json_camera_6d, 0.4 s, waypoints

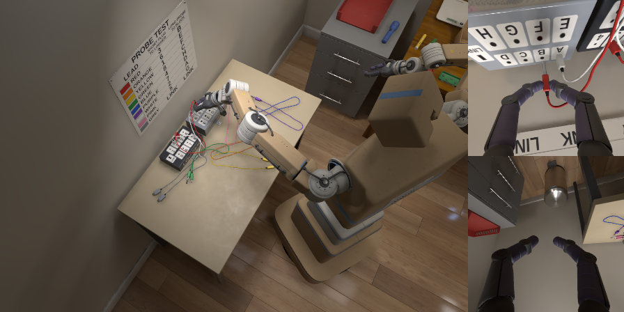R 620 -389 1531, -41 -16 90, -79 56 -26, 24, tips 0 -21 146, 0 20 147. L -165 -232 1514, -63 4 78, -51 72 -46, 6, tips 0 12 146, 0 -11 146. Base. Camera 1389, -2 -43 -90
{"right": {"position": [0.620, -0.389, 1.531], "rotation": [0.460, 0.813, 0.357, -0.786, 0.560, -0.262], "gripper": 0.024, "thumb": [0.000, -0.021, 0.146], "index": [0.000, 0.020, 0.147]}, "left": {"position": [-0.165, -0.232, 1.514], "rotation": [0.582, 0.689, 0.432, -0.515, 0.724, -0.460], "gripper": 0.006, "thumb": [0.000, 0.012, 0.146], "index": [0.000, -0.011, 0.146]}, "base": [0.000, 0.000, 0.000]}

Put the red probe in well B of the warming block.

{"right": {"position": [0.619, -0.389, 1.531], "rotation": [0.460, 0.813, 0.357, -0.786, 0.560, -0.262], "gripper": 0.024, "thumb": [0.000, -0.021, 0.146], "index": [0.000, 0.020, 0.147]}, "left": {"position": [-0.166, -0.229, 1.518], "rotation": [0.585, 0.672, 0.454, -0.515, 0.740, -0.433], "gripper": 0.000, "thumb": [0.000, 0.002, 0.141], "index": [0.000, 0.006, 0.138]}, "base": [0.000, 0.000, 0.000]}
